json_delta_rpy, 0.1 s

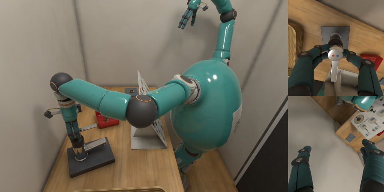R 248 -188 535, 20 0 -98, 0 100 0, 126, tips 0 -75 146, 12 74 147, -12 74 147. L 286 625 191, 0 0 -100, 88 -48 0, 33, tips 0 25 145, 12 -24 146, -12 -25 146. Base. Camera -230 832 703, 51 -66 -55, -77 -64 5

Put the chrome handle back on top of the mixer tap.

{"left": {"position": {"x": 0.0, "y": -0.1, "z": -3.2}, "grip": 0.14, "thumb": {"thumb_x": 0.0, "thumb_y": -1.2, "thumb_z": -1.0}, "index": {"index_x": 0.0, "index_y": 1.0, "index_z": -1.0}, "middle": {"middle_x": 0.0, "middle_y": 2.0, "middle_z": -1.0}}}
